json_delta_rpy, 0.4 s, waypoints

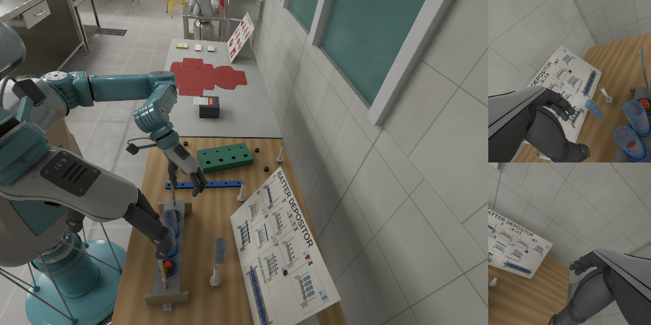R 553 -249 542, 0 0 -100, 100 0 0, 96, tips 15 -12 123, 21 106 124, 4 106 125. L 520 78 256, 0 -7 -100, -97 23 -1, 55, tips 15 -12 125, 24 -82 125, 7 -82 125. Base. Camera 707 -406 856, -4 73 -69, 98 16 11

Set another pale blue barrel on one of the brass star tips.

{"right": {"position": {"x": -0.1, "y": -0.1, "z": 0.0}}, "left": {"position": {"x": -16.6, "y": 99.5, "z": -6.2}, "rotation": {"roll": 1.0, "pitch": -0.1, "yaw": -24.9}, "thumb": {"thumb_x": 0.0, "thumb_y": -0.3, "thumb_z": 0.0}, "index": {"index_x": 0.0, "index_y": 0.3, "index_z": 0.0}, "middle": {"middle_x": 0.0, "middle_y": 0.3, "middle_z": 0.0}}}
